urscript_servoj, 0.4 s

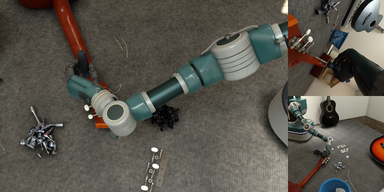R joints 51 25 -32 28 143 76 -162, 587 -568 148, -57 -78 -25, 82 -57 -8, 19, tips 4 28 123, 21 61 125, 3 63 126, -13 63 123, -27 63 109. Torso joints 8. Camera 823 -87 1004, -34 -33 -88, -80 60 8
servoj([0.8856, 0.4367, -0.5641, 0.4820, 2.4908, 1.3226, -2.8225])
rq_move(205)
set_thumb([0.004, 0.028, 0.123])
set_index([0.021, 0.061, 0.125])
set_middle([0.003, 0.063, 0.126])
set_ring([-0.013, 0.063, 0.123])
set_little([-0.027, 0.063, 0.109])
set_torso([0.008])

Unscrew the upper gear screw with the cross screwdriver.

servoj([0.8942, 0.4239, -0.5703, 0.4428, 2.4779, 1.3077, -2.7969])
rq_move(246)
set_thumb([0.009, 0.050, 0.117])
set_index([0.021, 0.051, 0.122])
set_middle([0.004, 0.057, 0.124])
set_ring([-0.013, 0.059, 0.121])
